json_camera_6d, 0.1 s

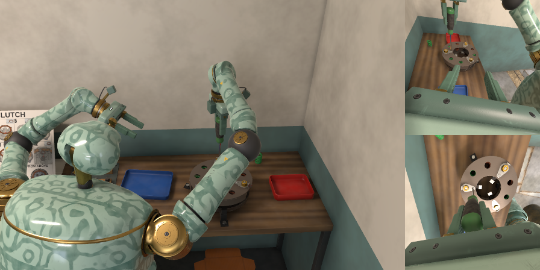R 63 -22 1355, 0 83 56, 35 52 -78, 29. L -224 -18 1305, 87 50 4, -27 53 -80, 52. Base. Camera 991, 2 -84 -55
{"right": {"position": [0.063, -0.022, 1.355], "rotation": [0.936, -0.196, 0.292, 0.352, 0.524, -0.776], "gripper": 0.029}, "left": {"position": [-0.224, -0.018, 1.305], "rotation": [0.418, -0.689, -0.592, -0.268, 0.530, -0.805], "gripper": 0.052}, "base": [0.000, 0.000, 0.000]}

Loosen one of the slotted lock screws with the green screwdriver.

{"right": {"position": [0.064, -0.020, 1.355], "rotation": [0.935, -0.195, 0.297, 0.355, 0.524, -0.774], "gripper": 0.019}, "left": {"position": [-0.224, -0.018, 1.305], "rotation": [0.419, -0.688, -0.593, -0.268, 0.530, -0.805], "gripper": 0.052}, "base": [0.000, 0.000, 0.000]}
